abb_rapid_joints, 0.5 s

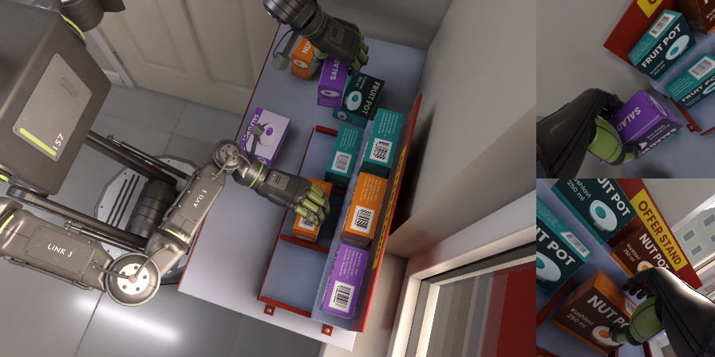R joints 69 8 -92 86 1 -87 82, 595 21 121, 49 -21 -84, 87 5 50, 64, tips 15 8 124, 21 87 125, 4 87 125, -13 86 122, -27 88 109. L joints 85 55 -74 98 56 -81 38, 571 314 246, 1 22 -98, -100 1 -1, 50, tips 15 -13 125, 21 -78 125, 3 -78 126, -13 -77 122, -27 -76 109. Torso joints 431. Base. Camera 634 -223 1030, -15 30 -94, 95 31 -6
T_ROB_R: MoveAbsJ [69.1,7.7,-91.9,86.3,1.2,-86.5,81.9], vmax, fine, tool0;
T_ROB_R: g_MoveTo 64.1;
T_ROB_R: Set_thumb [15.0,8.1,124.3];
T_ROB_R: Set_index [21.1,87.2,125.4];
T_ROB_R: Set_middle [4.3,87.1,125.3];
T_ROB_R: Set_ring [-12.7,86.3,121.7];
T_ROB_R: Set_little [-27.0,88.0,109.2];
T_ROB_L: MoveAbsJ [85.1,54.6,-73.6,98.3,55.7,-81.3,37.5], vmax, fine, tool0;
T_ROB_L: g_MoveTo 49.9;
T_ROB_L: Set_thumb [15.4,-13.2,124.6];
T_ROB_L: Set_index [21.0,-78.4,125.0];
T_ROB_L: Set_middle [3.4,-77.7,125.8];
T_ROB_L: Set_ring [-12.7,-77.3,121.6];
T_ROB_L: Set_little [-27.5,-75.6,108.8];
Set_torso [430.5];
Set_base [0.0,0.0,0.0];

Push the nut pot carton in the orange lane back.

T_ROB_R: MoveAbsJ [63.5,10.7,-99.4,85.2,-25.8,-80.4,104.3], vmax, fine, tool0;
T_ROB_R: g_MoveTo 56.2;
T_ROB_R: Set_thumb [14.9,11.8,124.3];
T_ROB_R: Set_index [21.1,82.8,125.4];
T_ROB_R: Set_middle [4.3,85.3,125.3];
T_ROB_R: Set_ring [-12.6,79.6,121.7];
T_ROB_R: Set_little [-27.0,81.4,109.1];
T_ROB_L: MoveAbsJ [85.0,54.6,-73.7,98.1,55.7,-81.2,37.4], vmax, fine, tool0;
T_ROB_L: g_MoveTo 35.2;
T_ROB_L: Set_thumb [14.6,-28.2,122.6];
T_ROB_L: Set_index [21.0,-70.6,124.0];
T_ROB_L: Set_middle [3.4,-73.0,125.2];
T_ROB_L: Set_ring [-12.6,-76.8,121.4];
T_ROB_L: Set_little [-27.3,-74.4,108.9];
